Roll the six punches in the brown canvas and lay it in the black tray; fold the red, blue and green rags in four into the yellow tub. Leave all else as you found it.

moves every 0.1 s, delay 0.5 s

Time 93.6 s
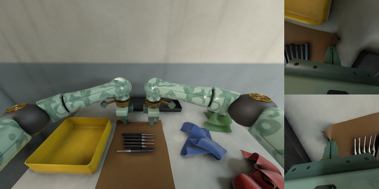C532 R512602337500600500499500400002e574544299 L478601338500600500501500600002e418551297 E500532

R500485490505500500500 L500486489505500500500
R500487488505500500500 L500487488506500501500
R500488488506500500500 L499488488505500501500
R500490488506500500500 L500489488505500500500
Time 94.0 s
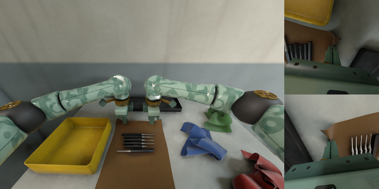C532 R512597335500600503499503400002e575541298 L478597336500600504501496600002e416548296 E500532

R500491487506500500500 L500492487506500500500
R500494486506500500500 L500494486506500500500
R500496487506500500500 L500496487506500500500
R500498487506500500500 L500498487506500500500
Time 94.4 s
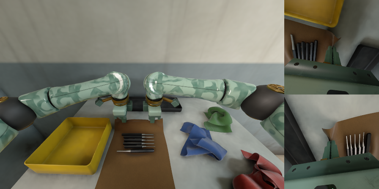C532 R512591331500599511500511401002e579536297 L478591332500599512501488599002e413544295 E500532

R500499486506500499500 L500499487507500500500
R500499486506500499500 L500499486507500500500
R500499486506500500500 L500499486506500500500
R500501487506500500500 L500501487506500500500
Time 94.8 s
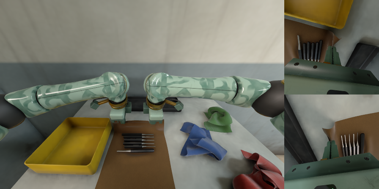C532 R512588326500598520499520402002e582533296 L478587327500598520501480598002e409541294 E500532

R500503487506500500500 L500503487506500500500
R500504486507500500500 L500504486506500500500
R500505486507500500500 L500505486506500500500
R500506486506500500500 L500505486507500500500
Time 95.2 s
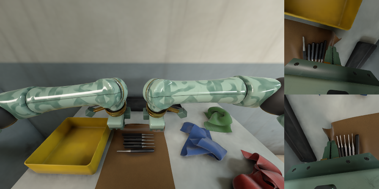C532 R512587320501596529500529404002e583530295 L478586321500595530501470595002e407540292 E500532

R500506486506500500500 L500506487507500501500
R500506486506500500500 L500506487506500501500
R500506486506500499500 L500506486506500500500
R500506485506500499500 L500507485506500500500e504504502
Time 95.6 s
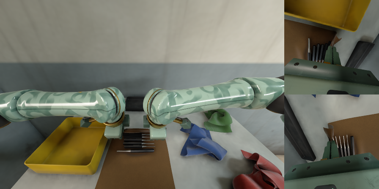C532 R512588315500592538499538408002e584529294 L478588316500592539501461592002e405540292 E500532

R500506485505500500500 L500507485505500500500
R500506486504499500500 L500506486504500500500
R501506488504500500500 L500504488504500500500
R500504491503500500500 L500503491503500500500
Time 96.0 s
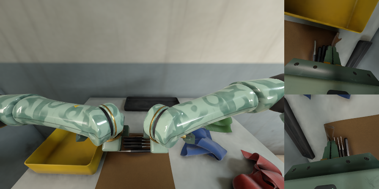C532 R512591309500588547499547412002e582528295 L478590310500588548501452588002e406540292 E500532

R500502493502500500500 L500502494502500500500
L500502496
hold
hold
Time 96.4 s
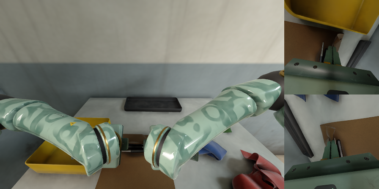C532 R512594303500584554500554416002e577527296 L478594304500584554501446584002e408541293 E500532

hold
hold
hold
hold
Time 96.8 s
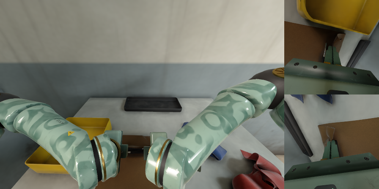C532 R512596300500582557500557418002e575526296 L478595301500582557501443582002e410541294 E500532

L499500499
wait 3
R500500499500500500512 L500499500501500500512
hold
hold
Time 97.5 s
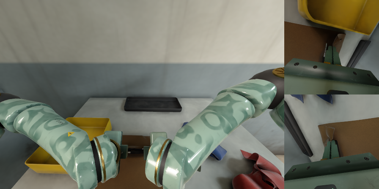C532 R512596301500582557500557418002e575526296 L477595301500582557501443582002e410541294 E500532

hold
hold
hold
hold
hold
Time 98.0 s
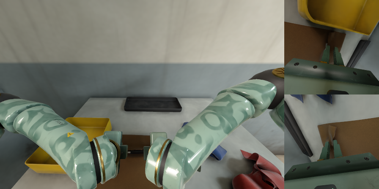C532 R512596300500582557500557418014e575526296 L477595301500582557501443582014e410541294 E500532

hold
hold
R500497500499500500500 L499497499498500500500
R500494500498500500500 L498493499496500500500
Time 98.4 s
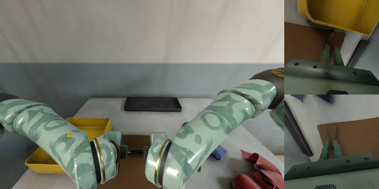C532 R512596300500582557500557418014e575526296 L477595301500582558501442582014e410541294 E500532

R499491499495500500500 L497487500494499500500
R499488499493500500500 L496483501492499500503
R498486499492500500500 L493480503491500500500
R496486500491500500500 L490479504490500500500
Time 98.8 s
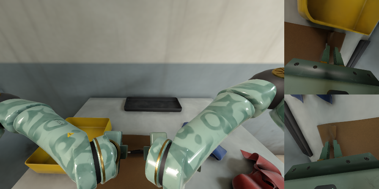C532 R512596300500583557500557417014e575526296 L477595301500582557501443582014e410541294 E500532

R494489501490500500500e504500499 L485481508490500500500
R492493502490500500500e501503501 L481483511491500500500
R489497503490500500500e496506503 L478485514492500500500
R487499503490500500500 L476486515492500500500
